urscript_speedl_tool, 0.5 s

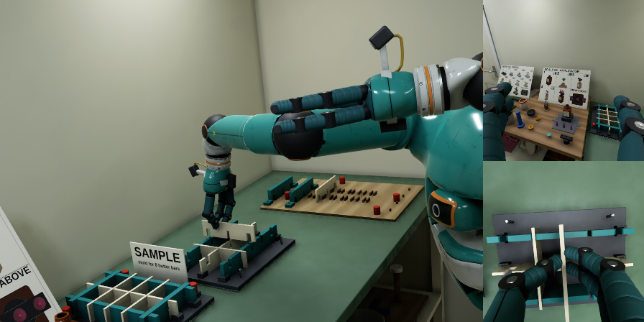R -114 496 1343, -13 98 13, 54 -4 84, 0, tips 0 -8 144, 12 7 146, -12 8 146. L 51 134 734, -98 7 21, 21 8 97, 126, tips 0 75 145, 12 -74 147, -12 -74 147. Base. Camera 1394, -3 25 97, 99 11 0

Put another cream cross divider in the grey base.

speedl(in_tool([-0.004, -0.001, 0.022, 0.00, 0.00, 0.00]), a=5) # right
rq_move(255) # right
set_thumb([0.000, 0.000, 0.000]) # right
set_index([0.000, 0.000, 0.000]) # right
set_middle([0.000, 0.000, 0.000]) # right
speedl(in_tool([0.000, 0.000, 0.000, 0.00, 0.00, 0.00]), a=5) # left
rq_move(0) # left
set_thumb([0.000, 0.000, 0.000]) # left
set_index([0.000, 0.000, 0.000]) # left
set_middle([0.000, 0.000, 0.000]) # left
set_base([0.000, 0.000, 0.000])
